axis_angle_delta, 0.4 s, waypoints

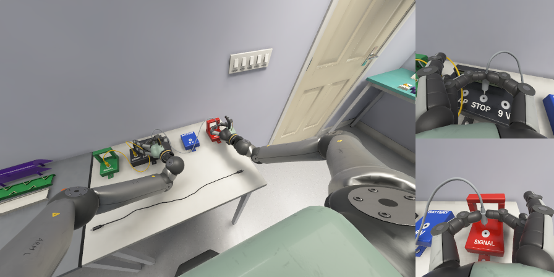R 712 -335 887, 98 15 -15, 15 -99 -2, 5, tips 0 -14 127, 23 76 146, 0 8 131, -23 76 146. L 719 22 911, 95 29 -14, 28 -96 -10, 0, tips 0 11 130, 23 -76 146, 0 -5 132, -23 -76 146. Base. Camera 129 -34 1477, 63 -27 -73, -39 -92 0

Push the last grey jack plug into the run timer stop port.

right position: 0.0 0.0 0.0; gripper: 0.0; thumb: 0.0 0.9 -0.6; index: 0.0 0.0 0.0; middle: 0.0 -1.3 -0.8; ring: 0.0 0.0 0.0
left position: 0.0 0.0 -0.4; rotation: -0.34 -0.94 -0.08 0.2; gripper: 0.0; thumb: 0.0 -1.1 -0.7; index: 0.0 -0.2 -0.1; middle: 0.0 1.7 -1.2; ring: 0.0 -0.1 -0.1
